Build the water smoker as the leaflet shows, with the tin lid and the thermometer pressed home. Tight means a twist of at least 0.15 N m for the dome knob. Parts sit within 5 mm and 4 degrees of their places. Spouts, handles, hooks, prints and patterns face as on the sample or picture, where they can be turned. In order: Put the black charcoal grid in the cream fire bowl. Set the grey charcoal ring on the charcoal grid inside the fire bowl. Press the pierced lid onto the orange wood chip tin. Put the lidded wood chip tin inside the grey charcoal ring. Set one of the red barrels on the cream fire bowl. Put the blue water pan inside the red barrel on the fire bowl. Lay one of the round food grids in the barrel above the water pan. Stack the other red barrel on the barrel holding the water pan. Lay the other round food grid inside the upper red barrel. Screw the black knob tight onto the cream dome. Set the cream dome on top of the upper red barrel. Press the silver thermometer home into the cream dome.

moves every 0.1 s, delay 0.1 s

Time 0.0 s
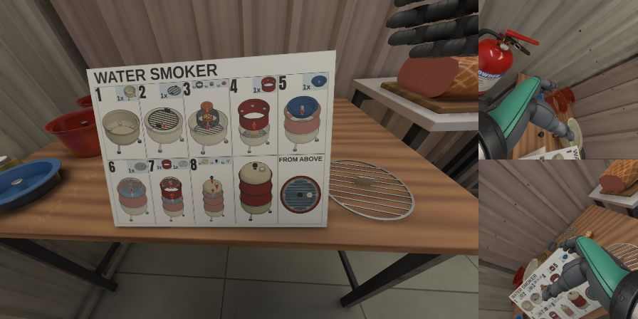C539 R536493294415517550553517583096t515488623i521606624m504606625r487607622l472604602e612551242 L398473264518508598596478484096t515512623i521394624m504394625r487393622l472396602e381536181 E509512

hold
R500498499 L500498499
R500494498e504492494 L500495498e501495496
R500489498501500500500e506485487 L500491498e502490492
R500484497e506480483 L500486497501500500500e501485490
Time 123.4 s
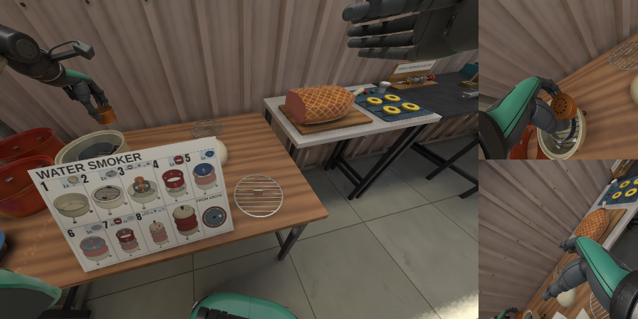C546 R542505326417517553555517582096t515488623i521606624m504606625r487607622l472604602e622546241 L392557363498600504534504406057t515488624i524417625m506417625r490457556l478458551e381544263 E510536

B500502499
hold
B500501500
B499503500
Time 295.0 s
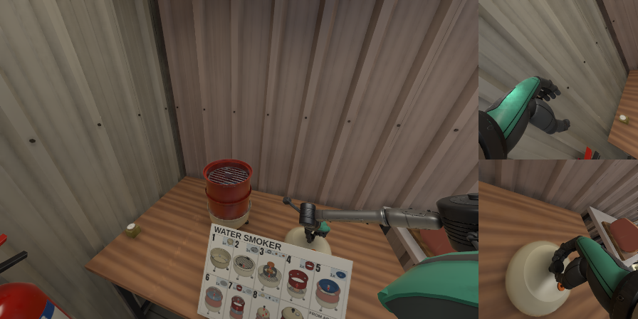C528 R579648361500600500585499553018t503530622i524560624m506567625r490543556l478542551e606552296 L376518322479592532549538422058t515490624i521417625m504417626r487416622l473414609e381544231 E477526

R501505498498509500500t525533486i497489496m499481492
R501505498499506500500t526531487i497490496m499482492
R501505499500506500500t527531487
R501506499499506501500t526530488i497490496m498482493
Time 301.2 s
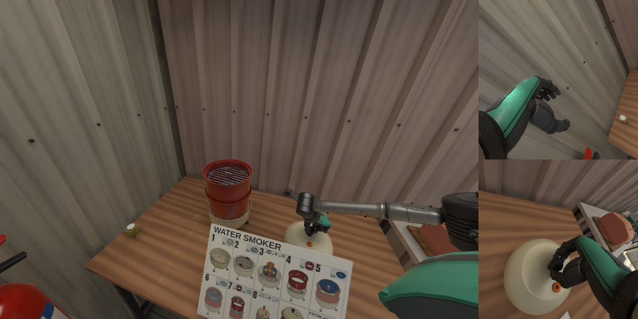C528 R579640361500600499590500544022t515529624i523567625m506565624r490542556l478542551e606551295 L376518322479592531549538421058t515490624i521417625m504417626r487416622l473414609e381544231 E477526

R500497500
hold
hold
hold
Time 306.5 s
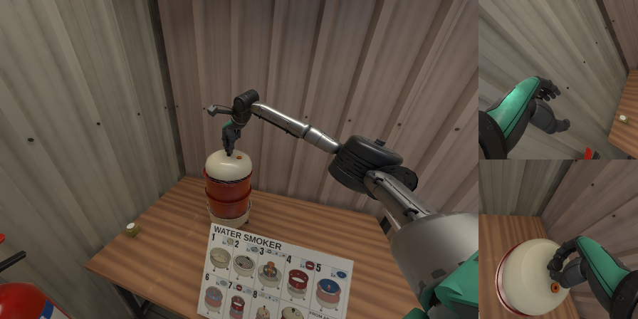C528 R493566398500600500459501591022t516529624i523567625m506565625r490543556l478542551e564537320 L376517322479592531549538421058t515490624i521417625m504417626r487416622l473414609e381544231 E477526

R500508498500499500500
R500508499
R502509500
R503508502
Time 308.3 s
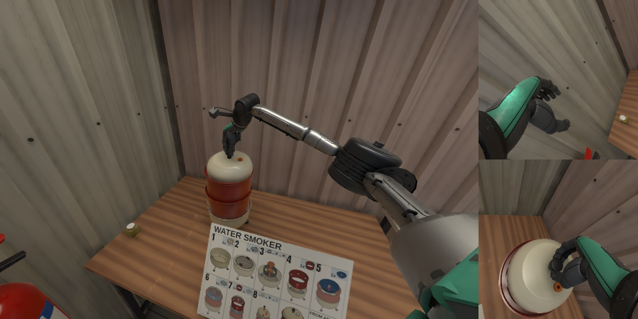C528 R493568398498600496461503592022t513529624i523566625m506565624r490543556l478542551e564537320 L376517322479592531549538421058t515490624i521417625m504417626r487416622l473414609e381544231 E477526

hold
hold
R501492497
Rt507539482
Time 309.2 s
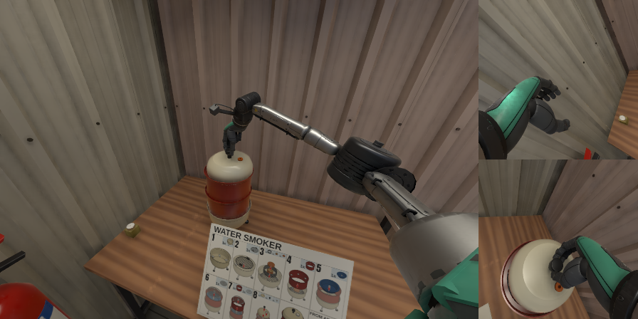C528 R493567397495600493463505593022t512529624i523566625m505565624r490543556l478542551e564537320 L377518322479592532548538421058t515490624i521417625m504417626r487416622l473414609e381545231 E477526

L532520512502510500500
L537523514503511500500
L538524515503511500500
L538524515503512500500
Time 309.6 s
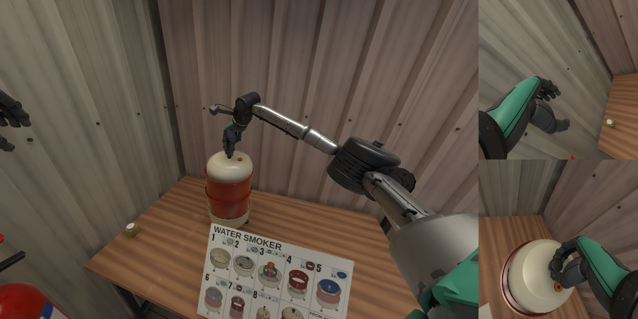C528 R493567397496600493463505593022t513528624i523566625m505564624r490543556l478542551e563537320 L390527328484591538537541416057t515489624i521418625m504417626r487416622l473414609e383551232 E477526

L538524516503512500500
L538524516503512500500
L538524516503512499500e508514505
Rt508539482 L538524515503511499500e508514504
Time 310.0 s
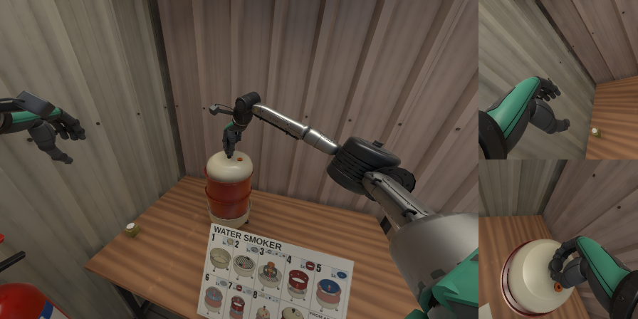C528 R493567397496600493463505593022t513528624i523566625m505564624r490543556l478542551e563537320 L407538337491590543521544413057t515489624i521418625m504417626r487416622l473414609e386558234 E477526

L538524515503511500500
L537525515503512500500
L537524516504512500500
L537524516504512500500
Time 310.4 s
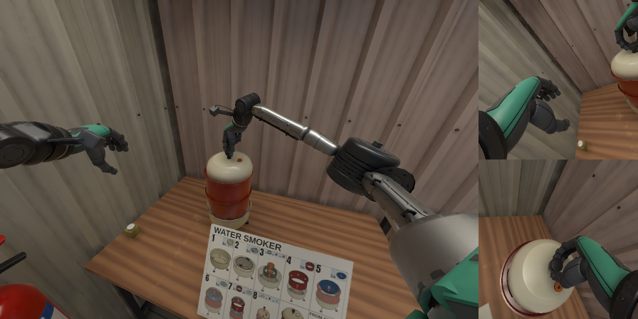C528 R493568397495600493463505593022t514529624i523566625m505564624r490543556l478542551e563537320 L424549345499588548506548412057t515489624i521418625m504417626r487416622l473414609e390565237 E477526

R501498499 L537524517503512500500
Rt506537482m500486494 L537525518503511500500
L538525518503511500500
L537525517503511500500
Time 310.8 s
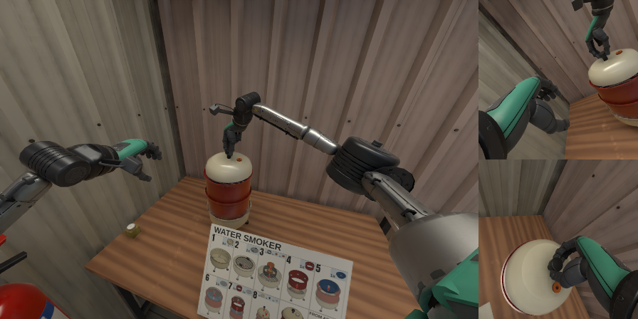C528 R493567397496600492464506593022t515529624i523567625m506565625r490543556l478542551e563537320 L441560353507586551491552415057t515489624i521418625m504417626r487416622l473414609e396572242 E477526

L537524517503511499500
L536525517503511499500
L535526517503511500500e515506512
L533527515503509500500e515505511
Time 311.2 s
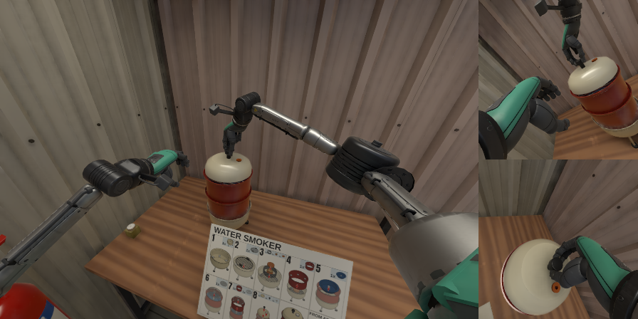C528 R493567397496600492463506593022t516529624i523567625m506565625r490543556l478542551e563537320 L457571361516584552477555420057t515489624i521418625m504417626r487416622l473414609e403576248 E477526

L529526513503506500500
L520522509502503500500
L513517505
L506508502
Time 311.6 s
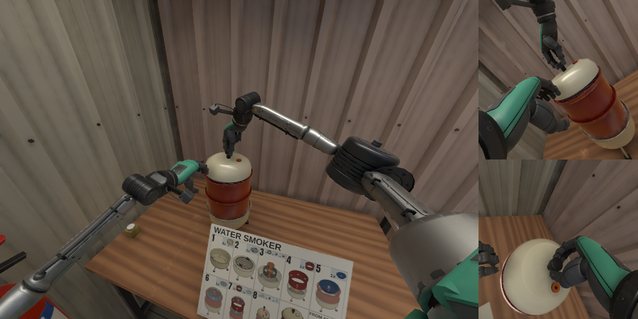C528 R493567397496600492463506593022t516529624i523567625m506565625r490543556l478542551e563537320 L470583367521582553469557424057t515489624i521418625m504417626r487416622l473414609e410579251 E477526

L502504500
hold
hold
hold
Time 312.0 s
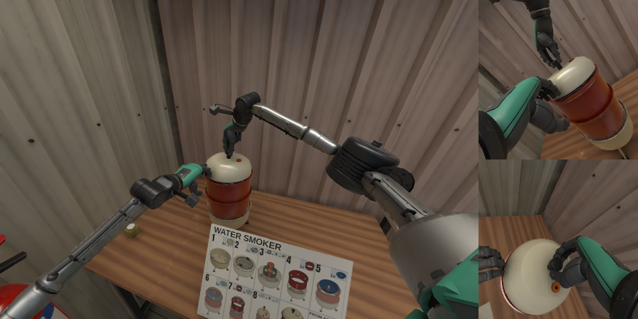C528 R493567397496600492463506593022t516529624i523567625m506565625r490543556l478542551e563537320 L472586368521582553469558425057t515489624i521418625m504417626r487416622l473414609e412580252 E477526

hold
Rt504537482i497477491m500485494
L500498498
hold
hold
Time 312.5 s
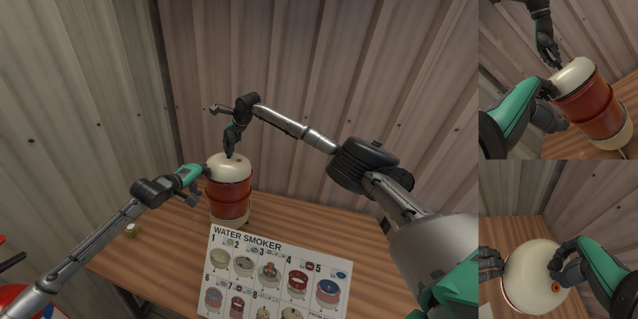C528 R493567397496600492463506593022t515529624i523567625m506565625r490543556l478542551e563537320 L472585368521582554469558425057t515489624i521418625m504417626r487416622l473414609e412580252 E477526

hold
R499497498502499499500
R499497497504498498500
R499497497504497498500
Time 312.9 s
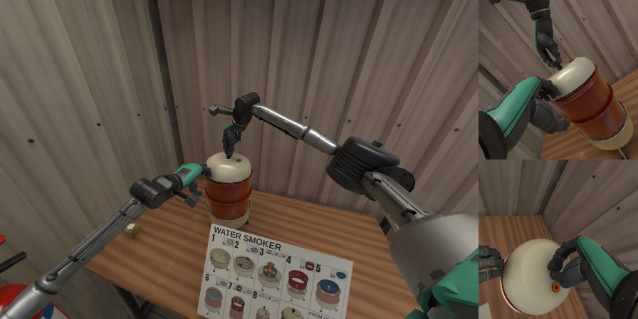C528 R492567397497600494462504593022t515529624i523567625m506565625r490543556l478542551e563537320 L472585368521582554469558425057t515489624i521418625m504417626r487416622l473414609e412580252 E477526

R499498497504497499500
R499499497503498499500
R500501498
R500501499
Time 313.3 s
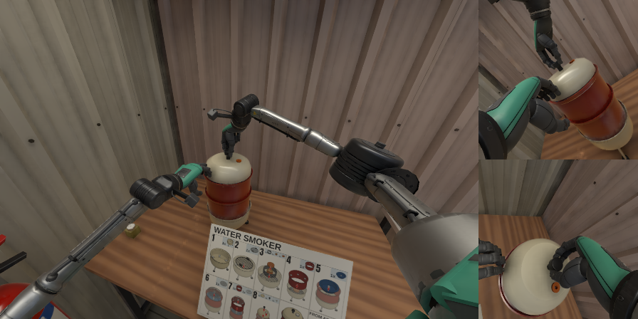C528 R492568397499600499459501591022t515529624i523567625m506565625r490543556l478542551e565538320 L472585368521582554469558425057t515489624i521418625m504417626r487416622l473414609e412580252 E477526

R501502499
R501501500
R502501501
R502501502
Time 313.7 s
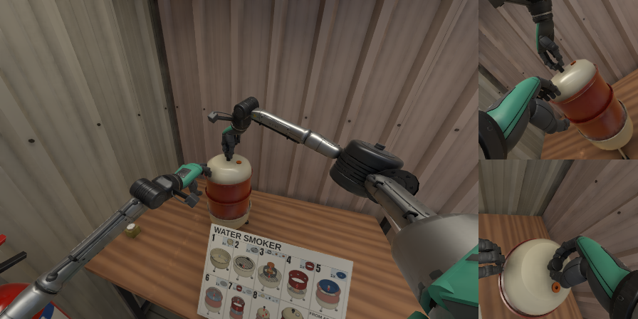C528 R492570397499600499459501591022t515529624i523567625m506565625r490543556l478542551e565539320 L472585368521582554469558425057t515489624i521418625m504417626r487416622l473414609e412580252 E477526

R503502503499501500500
R503502503
hold
hold
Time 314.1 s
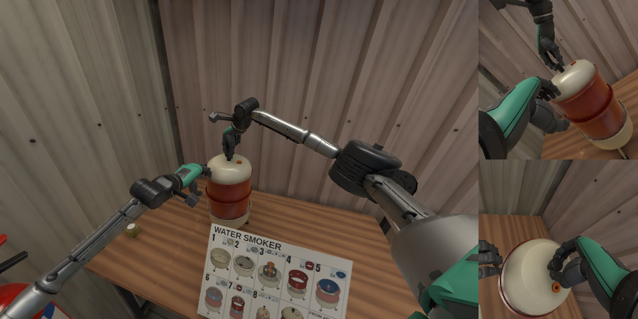C528 R493570398499600498460501592022t515529624i523567625m506564625r490543556l478542551e565539321 L472585368521582554469558425057t515489624i521418625m504417626r487416622l473414609e412580252 E477526

R502504501t502520494i499488497m500493498
R502504500t500501500i500500501m500499500
Rt500499500i500501500m500501500
R501504500t500499500i499501500m500501500
Rt500499499i499502499m500502499
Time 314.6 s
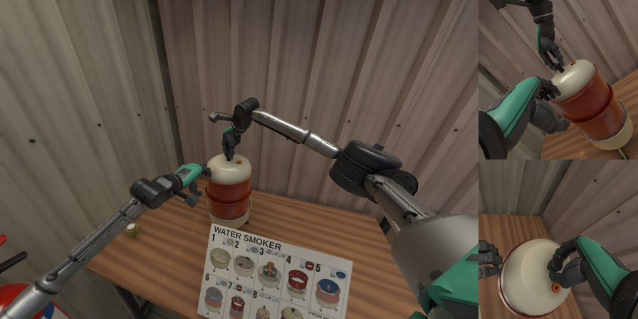C528 R493570398498600498460501592026t516526625i524569626m506566625r490543556l478542551e565539320 L472585368521582554469558425057t515489624i521418625m504417626r487416622l473414609e412580252 E477526

Rt500498500i499503500m500503500
R501502499500500500500t499491500i500509500m500509500r500498503l501498502
Rt499492500m500507500r500497504l500499503
R500500500t500495500i501504500r500498507l501498506
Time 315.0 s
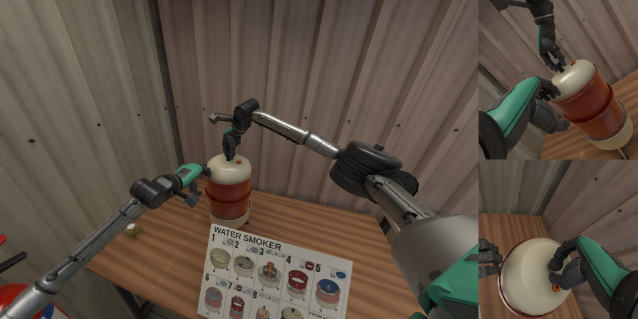C528 R493571397499600498460501592037t515521624i523575626m506572625r490542558l478541552e565539320 L472585368521582554469558425057t515489624i521418625m504417626r487416622l473414609e412580252 E477526

Rt500499500i500498500m500501500
Rt500501500i500496500r500500504l500500503
Rl500500502
Rr500500502l500500502
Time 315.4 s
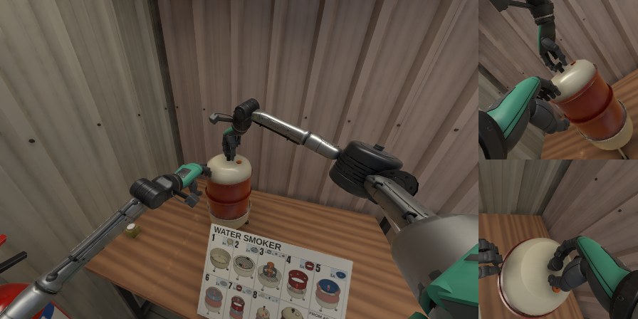C528 R493571398499600498460501592040t515519624i523574626m506574625r490540565l479539559e565539320 L472585368521582554469558425057t515489624i521418625m504417626r487416622l473414609e412580252 E477526

hold
R500496499 L500495499
R500490499 L500490499500499500500
R500486499 L499487498499498500500
R500486500 L498488497499498500500
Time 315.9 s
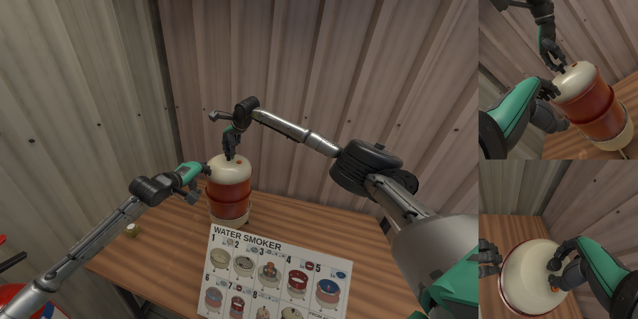C528 R493569398499600498460501592040t515519624i523574626m506574625r490540566l479539559e565538320 L472583367521582554469558424057t515489624i521418625m504417626r487416622l473414609e412580252 E477526

R505484499500500501500 L494489492499497500500
R511481497501501502500 L490491486498496500500
R525482495502503505500 L485492478497495500500
R539488492503503508500 L479493470497494500500
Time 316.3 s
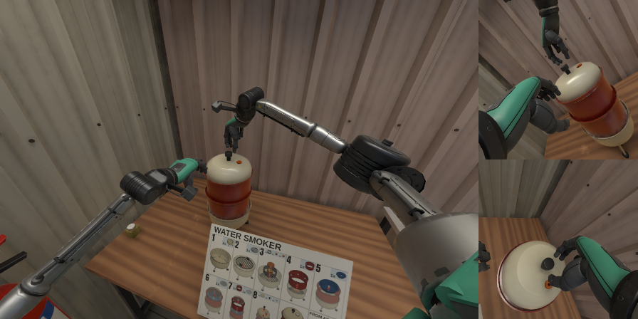C528 R496562397496600499461499592040t515519624i523574626m506574625r490540566l479539559e567536320 L468578363518583553474556421057t515489624i521418625m504417626r487416622l473414609e410580251 E477526

R548495490504504509500 L475494463497494500500
R550500490504504510500 L473495460497493499500
R549504490504504510500 L471496459496493499500
R549507490503504510500 L470497460496493500500
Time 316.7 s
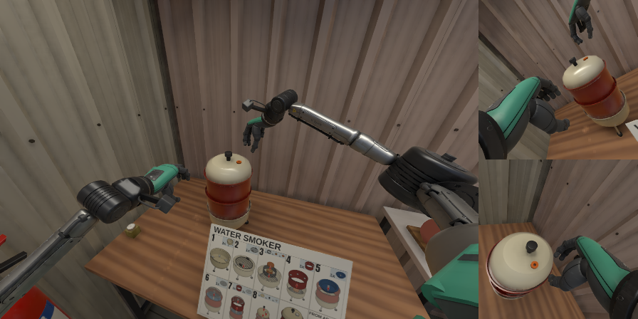C528 R515560393482598506467488594040t515519624i523574626m506574625r490540566l479539559e587539312 L456576348514585551483553417057t515489624i521418625m504417626r487416622l473414609e401582240 E477526

R548510490503504510500 L470497460496492500500
R547514490504504509500 L471498460496492500500
R545516490504504509500 L472500461495493500500e479487462
R541517491503504508500 L474503463495493500500e481485462
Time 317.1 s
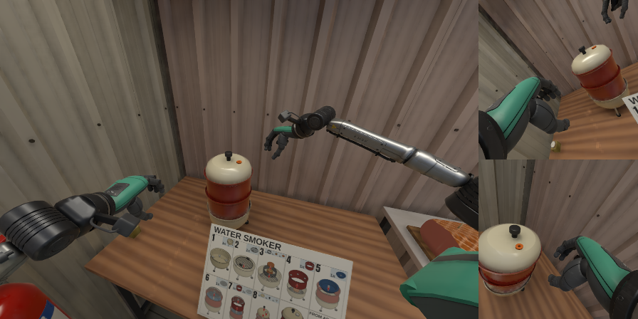C528 R536565389469594513475478594040t515519624i523574626m506574625r490540566l479539559e607541296 L443575330509587548493549413057t515489624i521418625m504417626r487416622l473414609e393581224 E477526

R533516493502503507500 L480509473496493500500
R524513495502502505500 L490516487497495499500
R515508498501501503500 L496513497
L499506500499499500500
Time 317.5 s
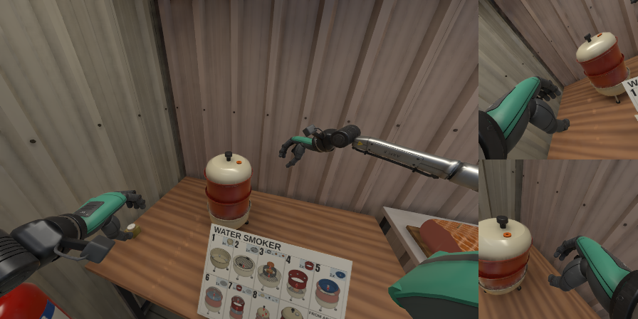C528 R549571386461590518482473594040t515519624i523574626m506574625r490540566l479539559e617537282 L436580321506589544501544410057t515489624i521418625m504417626r487416622l473414609e388577211 E477526

hold
hold
hold
hold
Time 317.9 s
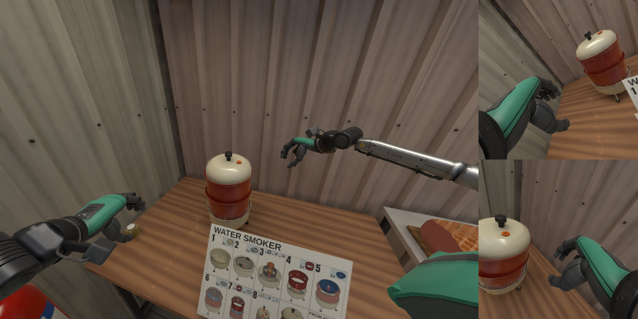C528 R549571386461590518482473595040t515519624i523574626m506574625r490540566l479539559e617537282 L436580321506590544501544410057t515489624i521418625m504417626r487416622l473414609e388578211 E477526

L500500500
L499501501
hold
hold
hold
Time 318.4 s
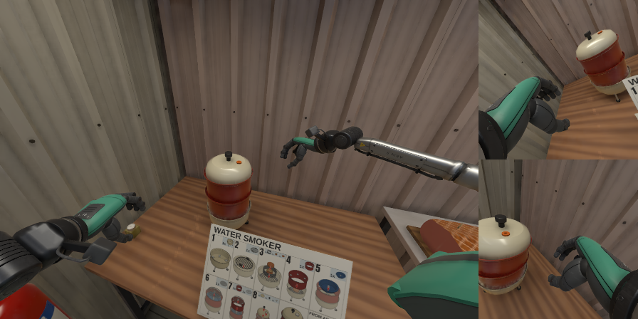C528 R549571386461590518482473595040t515519624i523574626m506574625r490540566l479539559e617537282 L436581321506590544501544410057t515489624i521418625m504417626r487416622l473414609e388578211 E477526

Lt500501500i500498500m500502499r500501500
Lt500507501i498491501m500516492r500510498l500503500
Lt500515500i496483500m501530477r501528486l503523497
Lt500520499i495481498m502534462r502540463l506543480
Lt500516498i496486497m502523462r503532452l505541459
Li498493498r501515465l502522456
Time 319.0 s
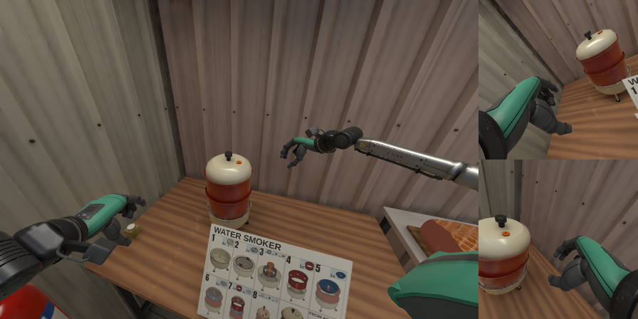C528 R549571386461590518482473595040t515519624i523574626m506574625r490540566l479539559e617537282 L436581321506590544501544410064t515503625i517401626m505447602r488446606l476440605e388578211 E477526

Lt501503499r501503484l500503473
Lm500500495l501499489
Lm500499496r500499495l501499496
B500500498
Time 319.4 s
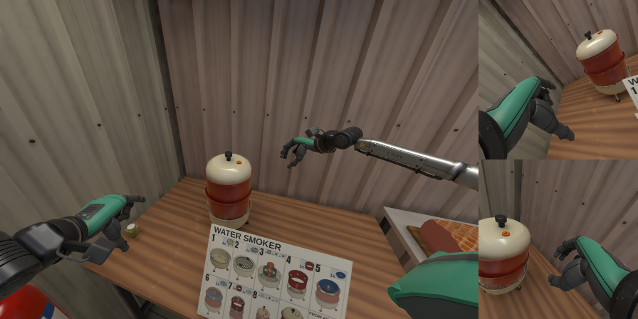C528 R549571386461590518482473595040t515519624i523574626m506574625r490540566l479539559e617537282 L436581321506590544501544410071t515512623i515394623m506457578r490461570l478461562e388578211 E477526

Lr500499497l500500499 B500501490
B500501479
B499502467
B499502457
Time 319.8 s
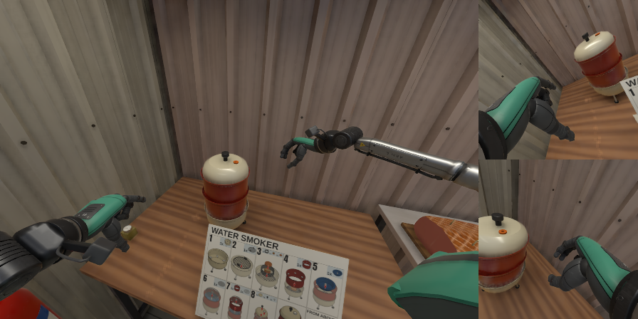C528 R549571386461590518482473595040t515519624i523574626m506574625r490540566l479539559e617537282 L436581321506590544501544410072t515512623i515394623m506456575r490460566l479461560e388578211 E477526

L501499500 B499503448
B499503440
B499504433
B499504428
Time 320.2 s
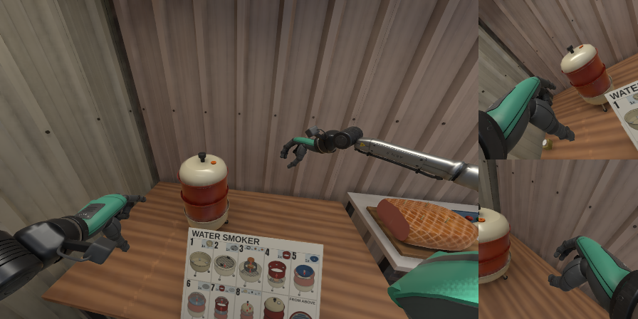C528 R549571386461590518482473595040t515519624i523574626m506574625r490540566l479539559e617537282 L436581321506590544501544410072t515512623i515394623m506456575r490460566l479461560e388578211 E477526

B499504424
B498504421
B498504421
B499504423
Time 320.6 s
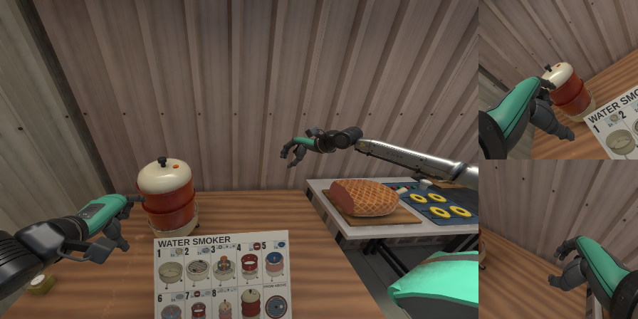C528 R549571386461590518482473595040t515519624i523574626m506574625r490540566l479539559e617537282 L436581321506590544501544410072t515512623i515394623m506456575r490460566l479461560e388578211 E477526

B499504425
B499504430
B499504436
B499503444
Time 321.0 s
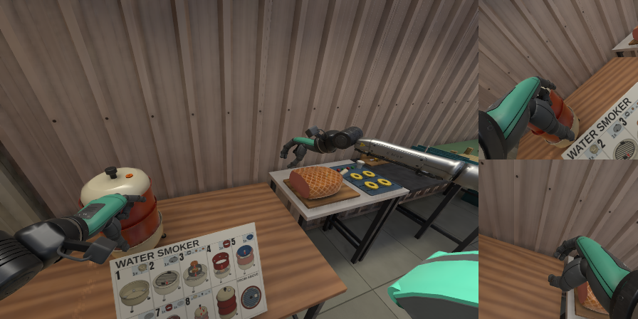C528 R549571386461590518482473595040t515519624i523574626m506574625r490540566l479539559e617537282 L436581321506590544501544410072t515512623i515394623m506456575r490460566l479461560e388578211 E477526

B499502452
B499502462
B499502472
B500501484
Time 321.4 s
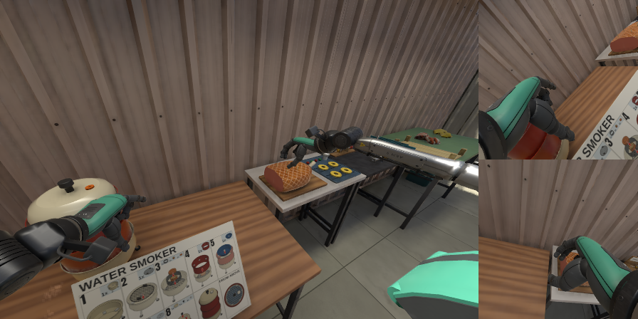C528 R549571386461590518482473595040t515519624i523574626m506574625r490540566l479539559e616537282 L436580321505590544501544410072t515512623i515394623m506456575r490460566l479461560e388578211 E477526

hold
hold
hold
hold
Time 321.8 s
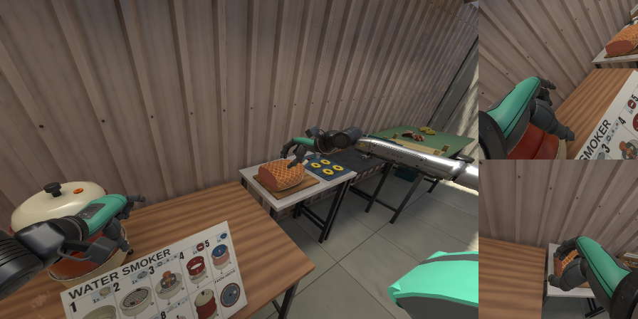C528 R549571386461590518482473595040t515519624i523574626m506574625r490540566l479539559e617537282 L436581321506590544501544410072t515512623i515394623m506456575r490460566l479461560e388578211 E477526

hold
hold
hold
hold
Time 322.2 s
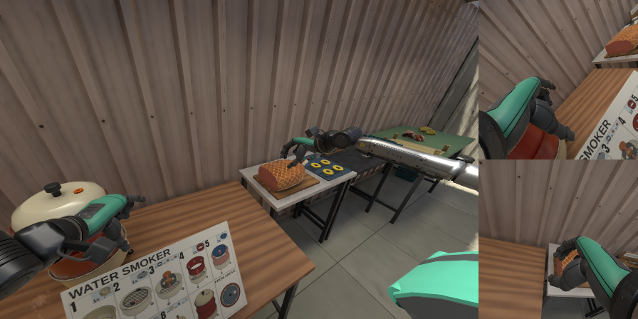C528 R549571386461590518482473595040t515519624i523574626m506574625r490540566l479539559e617537282 L436581321506590544501544410072t515512623i515394623m506456575r490460566l479461560e388578211 E477526

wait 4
E506500
E527500
E559500
E593500
E620500
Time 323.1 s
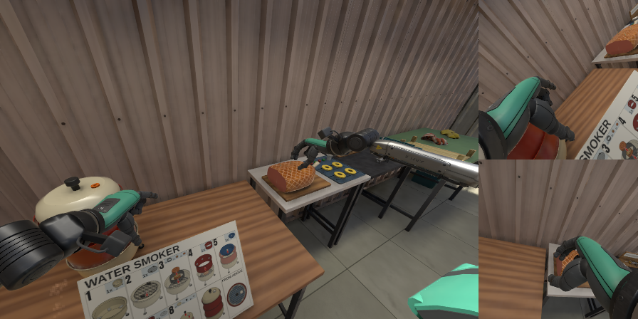C528 R564571381463590522491473596040t515519624i523574626m506574625r490540566l479539559e621537271 L445581327510590543493544410072t515512623i515394623m506456575r490460566l479461560e387578222 E483526

E634500
E634500
E618500
E589500
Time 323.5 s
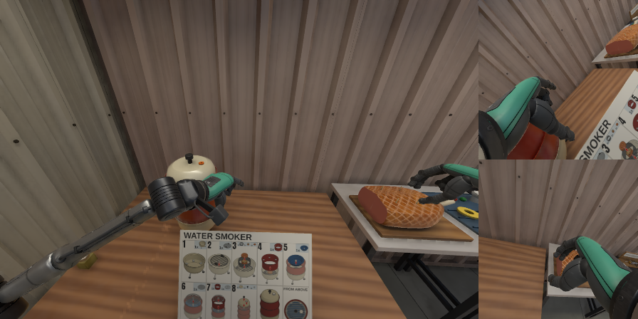C528 R635571327479590538541473587040t515519624i523574626m506574625r490540566l479539559e627537203 L505581341531590532448544427072t515512623i515394623m506456575r490460566l479461560e401578281 E514526

E553500
hold
hold
hold
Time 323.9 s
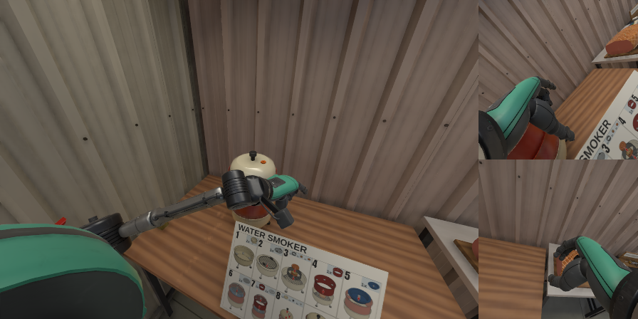C527 R659571282491590542565473571040t515519624i523574626m506574625r490540566l479539559e615537166 L539581335539590521428544446072t515512623i515394623m506456575r490460566l479461560e422578308 E531526

hold
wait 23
L498500501t500498501i500503501
L490500504499498501500t500489502i500512502
L480499508499495502500t500483502i500517502
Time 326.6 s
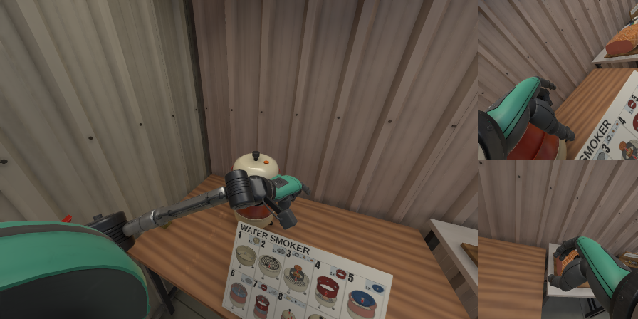C527 R659571280492590542566473570040t515519624i523574626m506574625r490540566l479539559e614537165 L540581334539590521428544447071t515512623i515395624m506456575r490460566l479461560e423578309 E532526

L469499513498493502500i500515501
L461499516497491503500t500491500i500511500
L456499519497490504500t500492499i500511500
L456500519497490504500t500491500i500504500
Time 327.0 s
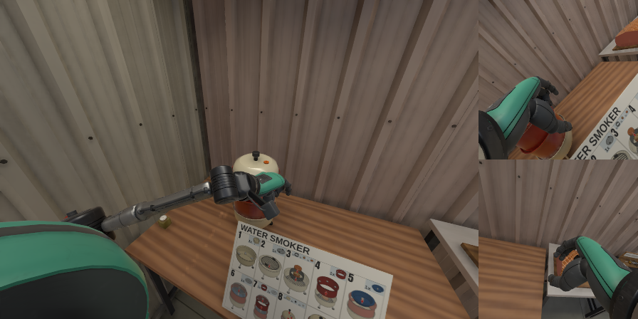C527 R659571280492590542566473570040t515519624i523574626m506574625r490540566l479539559e614537165 L528581340534591522432540438045t515495625i515413626m506456575r490460566l479461560e412570306 E532526

L460500518497490504500t500491500i500504500
L464500516497491504500t500497500i500503500
L468501514497492503500t500498500
L473502512498494503500i500503500e492407491
